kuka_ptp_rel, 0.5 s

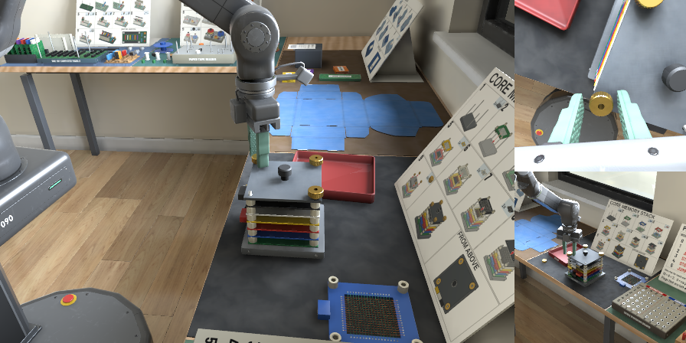R joints -21 48 79 0 53 167, 590 138 879, 0 0 -100, 56 -83 0, 35. Torso joints 453. Base. Camera 789 -516 1241, -26 83 -50, 96 27 -4

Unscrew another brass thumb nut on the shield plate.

PTP_REL {A1 0.02, A2 -0.04, A3 0.03, A4 -0.06, A5 0.05, A6 -6.23}
GRIP(0.3)
